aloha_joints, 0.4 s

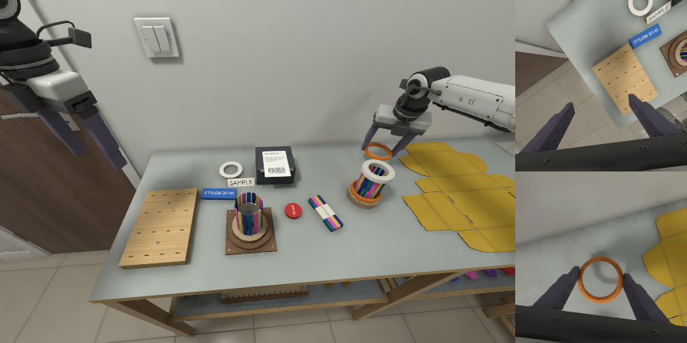R joints 92 47 -104 53 -91 68 -145, 637 -478 886, 25 -12 -96, -45 -89 0, 83. L joints 127 44 -122 87 116 -88 8, 500 291 1046, 0 0 -100, -45 -89 0, 104. Torso joints 350. Base. Camera 151 -9 1321, 69 -7 -72, -11 -99 0
[2.222, 0.772, -2.133, 1.514, 2.024, -1.533, 0.131, 0.81, 1.605, 0.820, -1.807, 0.929, -1.585, 1.181, -2.531, 0.65, 0.350, 0.000, 0.000, 0.000]

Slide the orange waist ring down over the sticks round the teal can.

[2.222, 0.772, -2.133, 1.513, 2.024, -1.532, 0.131, 0.81, 1.819, 0.871, -1.832, 1.175, -1.590, 1.367, -2.366, 0.60, 0.351, 0.000, 0.000, 0.000]
